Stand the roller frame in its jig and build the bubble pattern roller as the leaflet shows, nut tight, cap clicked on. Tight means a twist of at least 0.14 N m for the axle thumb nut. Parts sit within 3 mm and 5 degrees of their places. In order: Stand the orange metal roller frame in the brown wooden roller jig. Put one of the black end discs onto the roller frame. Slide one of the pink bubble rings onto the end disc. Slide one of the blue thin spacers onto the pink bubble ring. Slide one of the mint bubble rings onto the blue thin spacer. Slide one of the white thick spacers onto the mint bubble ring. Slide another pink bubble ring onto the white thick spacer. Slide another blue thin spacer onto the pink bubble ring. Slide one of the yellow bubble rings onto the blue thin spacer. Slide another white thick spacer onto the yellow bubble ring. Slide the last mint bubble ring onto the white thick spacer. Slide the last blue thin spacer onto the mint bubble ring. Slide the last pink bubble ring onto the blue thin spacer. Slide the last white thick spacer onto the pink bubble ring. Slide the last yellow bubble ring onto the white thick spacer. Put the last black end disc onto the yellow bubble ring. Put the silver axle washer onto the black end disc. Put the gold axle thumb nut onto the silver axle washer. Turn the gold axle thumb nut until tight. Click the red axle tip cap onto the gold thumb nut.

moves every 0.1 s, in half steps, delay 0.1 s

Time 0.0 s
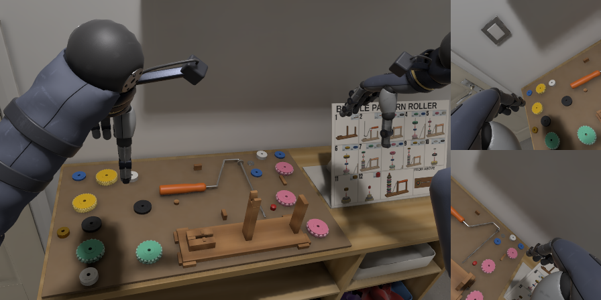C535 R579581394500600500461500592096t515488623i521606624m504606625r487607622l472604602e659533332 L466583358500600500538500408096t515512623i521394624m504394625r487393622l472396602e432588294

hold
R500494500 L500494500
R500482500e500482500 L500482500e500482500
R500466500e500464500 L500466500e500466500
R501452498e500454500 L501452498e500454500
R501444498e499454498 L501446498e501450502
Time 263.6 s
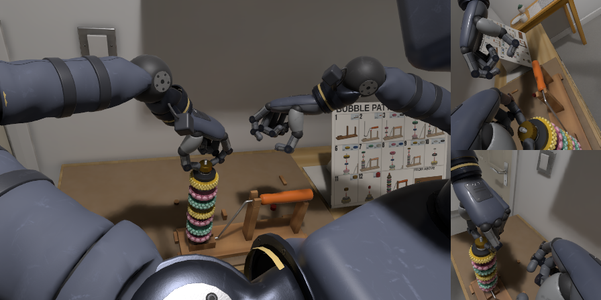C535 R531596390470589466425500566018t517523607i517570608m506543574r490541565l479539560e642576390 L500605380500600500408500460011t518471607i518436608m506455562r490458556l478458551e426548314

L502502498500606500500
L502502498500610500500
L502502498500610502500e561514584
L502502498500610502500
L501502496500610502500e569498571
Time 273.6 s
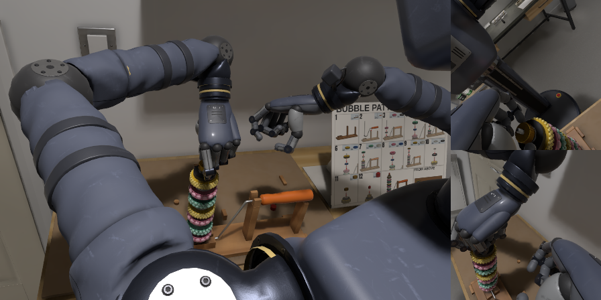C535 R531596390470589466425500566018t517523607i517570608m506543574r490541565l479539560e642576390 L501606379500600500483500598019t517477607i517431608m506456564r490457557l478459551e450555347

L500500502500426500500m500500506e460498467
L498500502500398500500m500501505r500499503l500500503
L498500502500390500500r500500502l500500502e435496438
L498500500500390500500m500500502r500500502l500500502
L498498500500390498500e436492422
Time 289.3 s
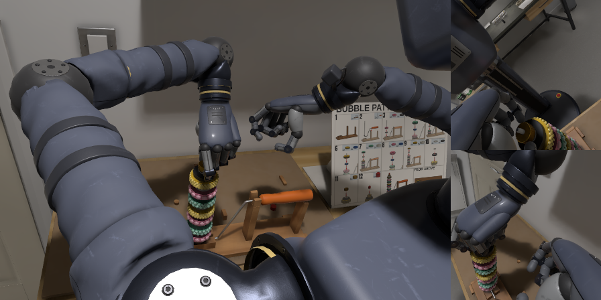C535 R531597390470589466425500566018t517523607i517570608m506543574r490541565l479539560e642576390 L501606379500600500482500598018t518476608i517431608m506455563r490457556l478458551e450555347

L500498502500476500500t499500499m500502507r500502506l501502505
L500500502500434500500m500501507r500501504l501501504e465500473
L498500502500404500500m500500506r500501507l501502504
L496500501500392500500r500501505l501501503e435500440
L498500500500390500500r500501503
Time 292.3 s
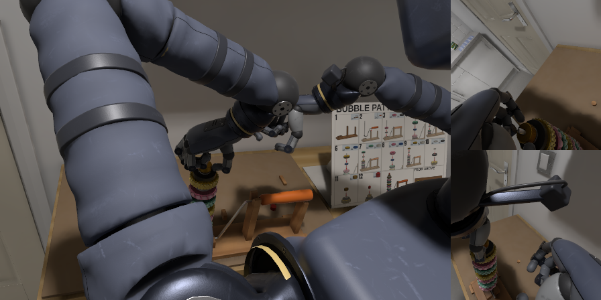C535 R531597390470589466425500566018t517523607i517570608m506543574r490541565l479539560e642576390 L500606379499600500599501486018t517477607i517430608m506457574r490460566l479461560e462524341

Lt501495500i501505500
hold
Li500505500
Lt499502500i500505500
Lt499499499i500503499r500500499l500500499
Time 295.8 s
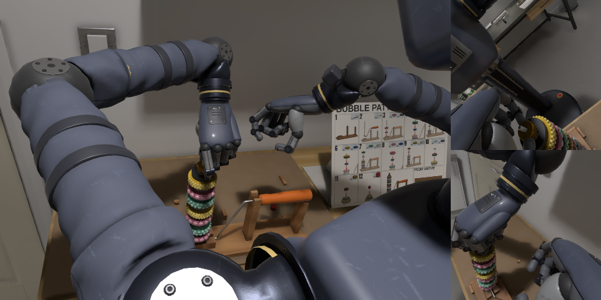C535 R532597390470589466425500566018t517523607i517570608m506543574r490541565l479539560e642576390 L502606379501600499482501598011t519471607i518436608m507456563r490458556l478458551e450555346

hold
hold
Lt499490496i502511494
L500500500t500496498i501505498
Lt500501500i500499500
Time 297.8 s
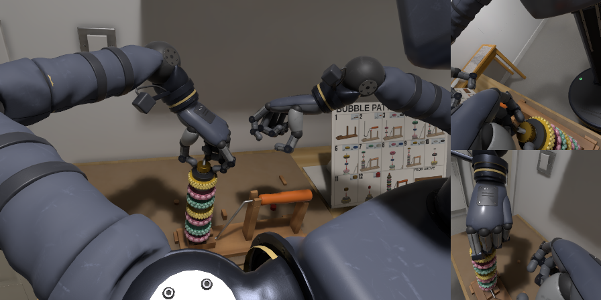C535 R531597390470589466425500566018t517523607i517570608m506543574r490541565l479539560e642576390 L501607380499600500401499517018t517476606i517430607m507457574r490460566l478461559e432553328

L498498500502396498500e471460429
L500498500502408498500e487448444
L500498498502422498500e502434460
L500500498502428500500
L498498498502432500500
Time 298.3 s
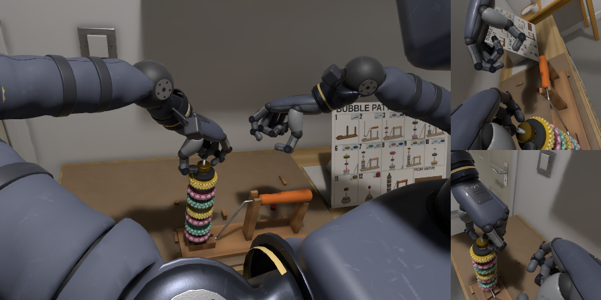C535 R531596390470589466425500566018t517523607i517570608m506543574r490541565l479539560e642576390 L500607380500600500422500438018t517476606i517430607m507457574r490460566l478461559e426541312

L498498498500436500500e514464493
L500500500500444500500e505494503
L500500502500466500500
hold
hold
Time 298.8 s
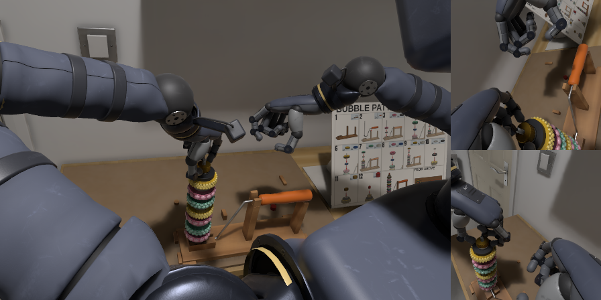C535 R531597390470589466425500566018t517523607i517570608m506543574r490541565l479539560e642576390 L500606380500600500456500410018t517476606i517430607m507457574r490460566l478461559e429534310

hold
Lt500495500i500505500
hold
Li500505500
Lt500503500i501505500
Lt500500499i500503499
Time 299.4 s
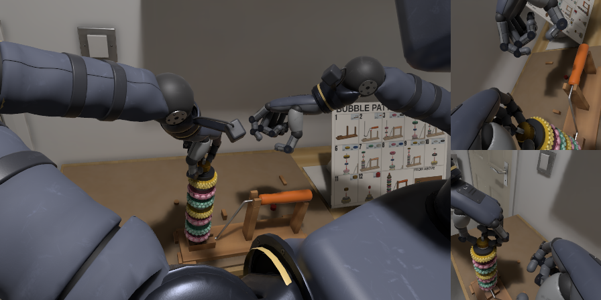C535 R531596390470589466425500566018t517523607i517570608m506543574r490541565l479539560e642576390 L500606380500600500456500410012t517472607i517435608m507457574r490460566l478461559e429533310

Lt500494497i501506497m500500497r500499498l501500498
Lt501488495i502509495r500500497
Lt501488496m500500497r500500497l501500497
L500500500500508500500t501487496i502512495m500500497r500500497
L502500500500530500500m500500497r500500497l500500498
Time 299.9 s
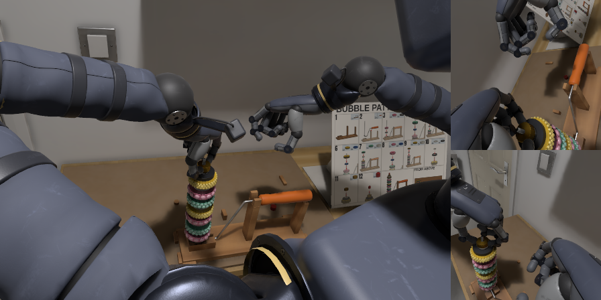C535 R531596390470589466425500566018t517523607i517570608m506543574r490541565l479539560e642576390 L500606380500600500456500410011t517472606i518436607m507456571r490460563l479460557e429533310

L502500500500550500500t501488495m500500497r500500497l500500498
L502502500500564500500i502512494m500500497r500500497l500500498e476564505
L502502502500568500500e476584516
L500502500500568500500m500500497r500499497l500499498
L500502500500564500500
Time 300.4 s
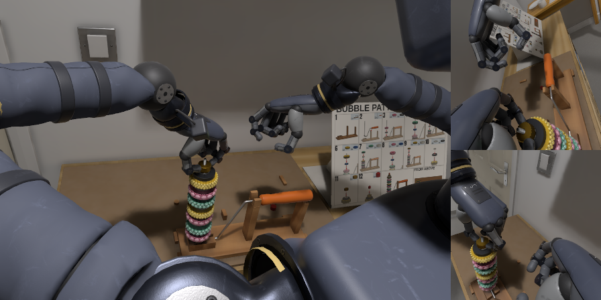C535 R531596390470589466425500566018t517523607i517570608m506543574r490541565l479539560e642576390 L500606380500600500418500442010t518471607i518436608m507456566r490460559l479460554e425545311

L502502500498546500500
Lm500499498r499499499l500499499
L500500500500504500500
hold
Li503513493r500498499l500499499
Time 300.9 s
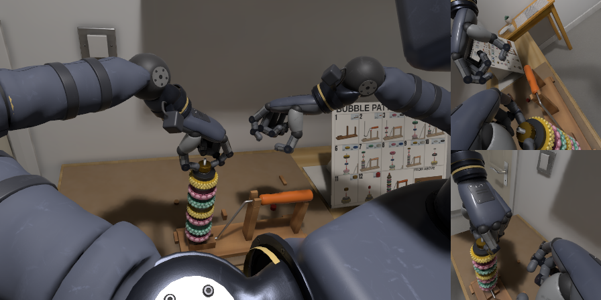C535 R531597390470589466425500566018t517523607i517570608m506543574r490541565l479539560e642576390 L500606380500600500406500466011t518471607i518436608m507455563r490458557l478459552e425551315

L500502500500516500500
L500502498500536500500
L500502498500548500500
L502502500500552500500e517512536
L502502500500538500500
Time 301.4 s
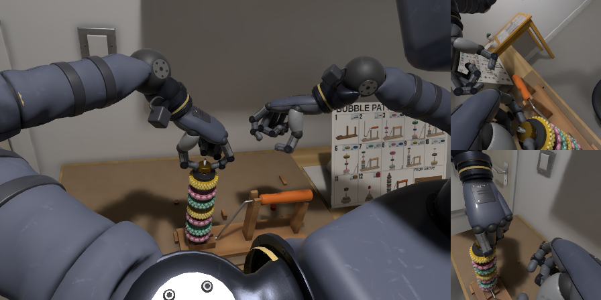C535 R531596390470589466425500566018t517523607i517570608m506543574r490541565l479539560e642576390 L501606380500600500400500491011t519471606i519436608m507455563r490457556l478458551e426554319

L500500500498518500500
hold
hold
L500502498500524500500
L500500498500544500500
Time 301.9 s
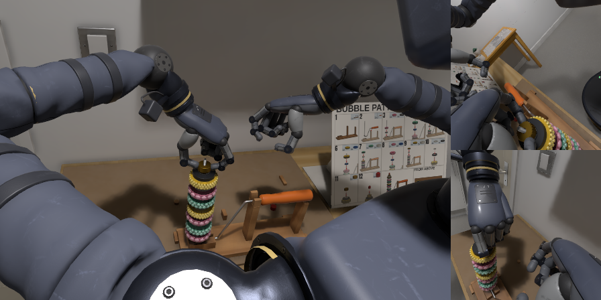C535 R531597390470589466425500566018t517523607i517570608m506543574r490541565l479539560e642576390 L501606380501600500400501505011t520471606i519436608m507455563r490457556l478458551e428555323

L502500500500534500500
Lt497488495
hold
hold
hold
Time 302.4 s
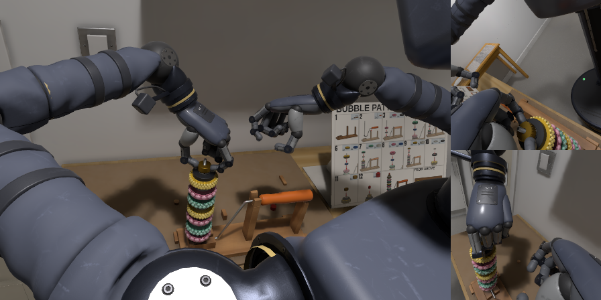C535 R531596390470589466425500566018t517523607i517570608m506543574r490541565l479539560e642576390 L501606380500600500403500524011t520471607i519436608m507455563r490457556l478458551e431557327

hold
L500502498500520500500e511496515
L500502498500538500500
L500502498500530500500
hold
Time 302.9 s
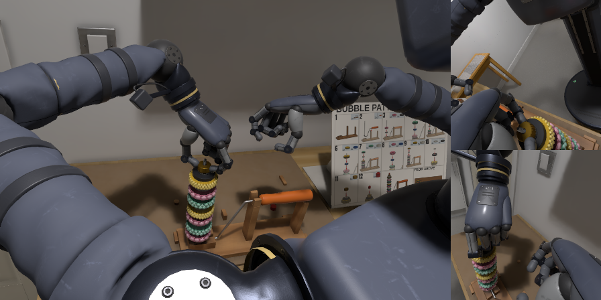C535 R531596390470589466425500566018t517523607i517570608m506543574r490541565l479539560e642576390 L501606380500600500408500538011t521471607i518436608m507455563r490457556l478458551e433556330

Lt496489495
hold
L500502500500504500500
L500502500500522500500
L500500498500536500500
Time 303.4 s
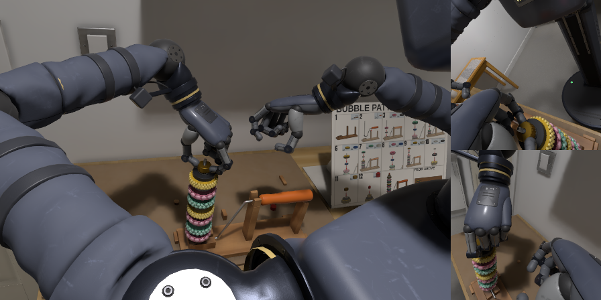C535 R531596390470589466425500566018t517523607i517570608m506543574r490541565l479539560e642576390 L501606380500600500409500542011t521471607i518436608m507455563r490457556l478458551e434557331

L500500498500528500500
hold
Lt495488495
hold
L502502500500506500500
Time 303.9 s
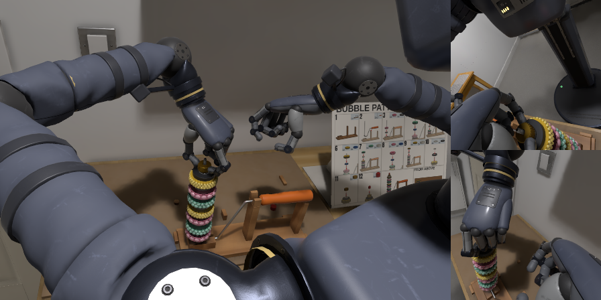C535 R531596390470589466425500566018t517523607i517570608m506543574r490541565l479539560e642576390 L501606380500600500417500555011t520472607i519436608m507455563r490457556l478458551e436557334

L502502500500522500500
L502502500498534500500e522496523
L502502500498528500500
hold
hold
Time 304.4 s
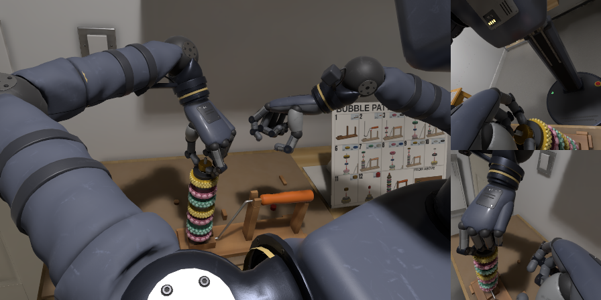C535 R531597390470589466425500566018t517523607i517570608m506543574r490541565l479539560e642576390 L501606380500600499428501569011t519472607i519437608m507455563r490457556l478458551e439557337

L504502499500514500500
L504502499500526500500
L504502501500520500500
hold
hold
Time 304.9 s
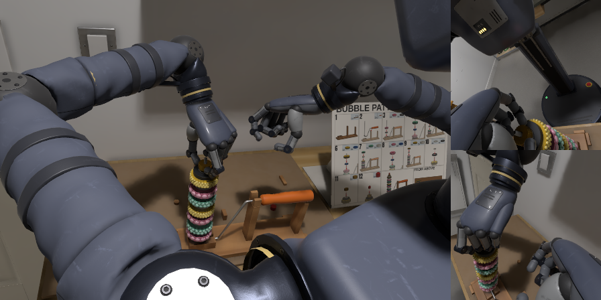C535 R531597390470589466425500566018t517523607i517570608m506543574r490541565l479539560e642576390 L500606380500600500436500577011t520472607i519437608m507455563r490457556l478458551e441557339

L506502501500502500500
L506502501500504500500
L506502501500516500500
L506502501500524500500
L506502501500520500500
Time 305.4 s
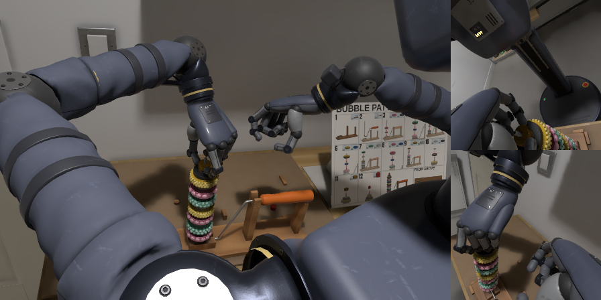C535 R531596390470589466425500566018t517523607i517570608m506543574r490541565l479539560e642576390 L500606380500600500442500581010t521472607i519437608m507455563r490457556l478458551e442557340

Lt494488494
hold
hold
R507514507502492500500t500501500i500499500 Lt497492496i501508496
R513528515506484499500t500503499i500497499m500500499r500500499l500500499 Lt498497499i500503499
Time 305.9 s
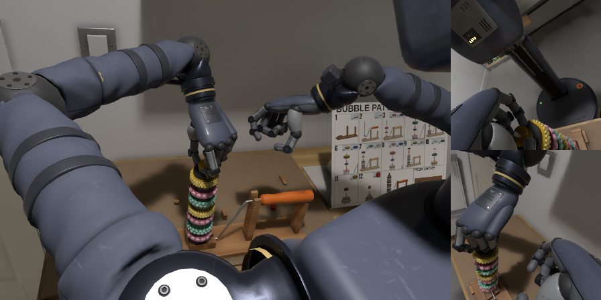C535 R531597390470589466424500565018t517523607i517570608m506543574r490541565l479539560e642576390 L500606379500600500447500585009t520471607i519438607m507455563r490457556l478458551e443558341

R518542522511476498500t500501500i500499500m499500500r500500501l499500500e514514491 Lt500501500i500499500
R522552525513470498500t500502499i500497499m500500499r499500500l500500499e512512490 L508498502t500503500i500498500
R521558527515468499500t501500500i500501500m500500501r500500501l500500501e512518490 L508484502t499504500i500496500
R521558527515468497500i500501500 L504464501500498500500t499505500i500495500
R520558524515468497500i500501500 L496448499498490500500t497505499i498493500m500501505r500502504l501502503e497474493
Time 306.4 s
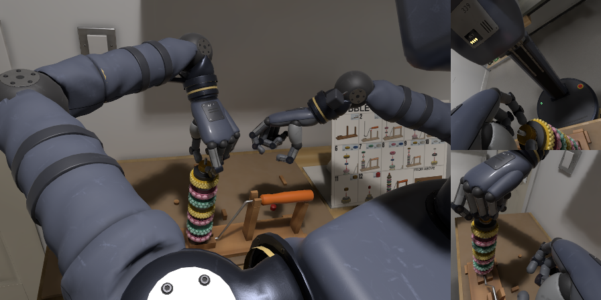C535 R536610397480593470411495545015t517526606i517568608m506543574r490541566l479539560e645580388 L501604380500600500447500585015t520475607i519435607m507455563r490457556l478458551e444557342

R518558524515468497500 L488446498494480499500t497502499i498495500m500502507r500501503l501503504e491472486
R519558526515468497500 L482464496492472498500m500502507r500502507l500501503
R519558526515466497500l500500499 L483488495490466500500m500500506r500500504l500501502
R519558526515466499500 L482500496490462500500m500499504r500500504l500500502
R520558524515468499500 L482500496490462498500m500499503r500500502
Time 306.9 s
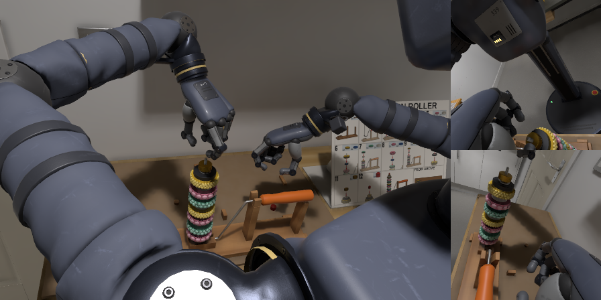C535 R541625404490597478401494515016t518525606i517569608m506543575r490541566l478539560e645586387 L498595379501600494429505570019t517478606i517429607m507457572r490459563l478460555e441553338

R520558524517468497500 L481500494492464498500r500500502l500500502e472500468
R520556524517468497500 L481500494492464498500
R520556524515468497500 L481498494490464498500r500500501l500500502
R520558524515466497500 L481500494490462498500r500501501
R519558526515466497500 L483502495490462498500
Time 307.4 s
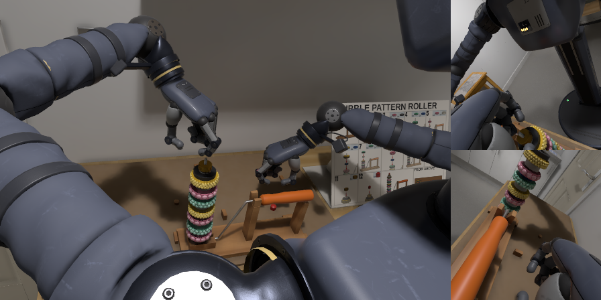C535 R547641411497599490401496485016t518525606i517569608m506543575r490541566l478539559e642592387 L493595377506599487410511542020t517477606i517429607m507457574r490459565l478460558e434554330

R520556524515468499500 L483500495490464498500r500501501l501500501e475500462
R517544518513476498500 L481500494492464498500e477498463
R512532513509484498500 L480500496492464498500e476500458
R507516505504490499500 L483500495490464498500l500501501e478500459
R502504502 L481498494490464498500
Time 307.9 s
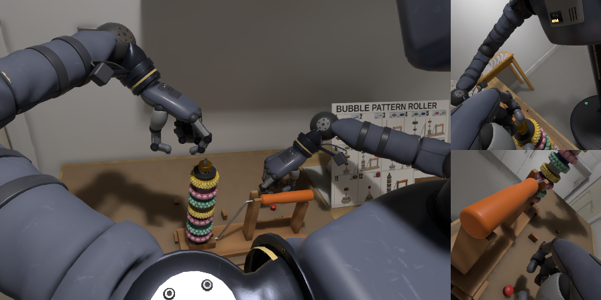C535 R551653416500600499407500463016t518525606i517569608m506543575r490541566l478539559e638596387 L489595376513597482401515508020t517477606i517429607m507457574r490460566l479460559e427555320

L481500494490462498500
L481500494492462498500
L481500494492464498500
L481500494490464498500
L481500494490464498500
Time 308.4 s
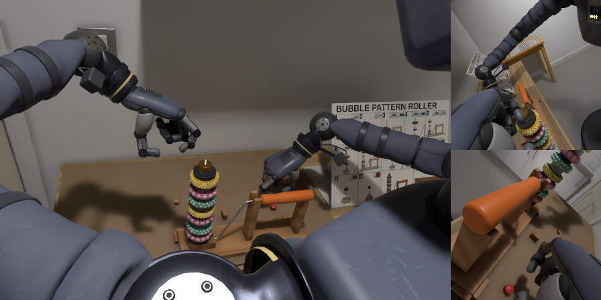C535 R551653416500600500408500462016t518525606i517569608m506543575r490541566l478539559e638596387 L484595374522595479405516473020t517477606i517429607m507457574r490460566l478461560e422556309

L481500492490464500500
L481500492492464500500e489496455
L483500495492462498500e491492455
L483500495490462498500e491498455
L481500492490464498500
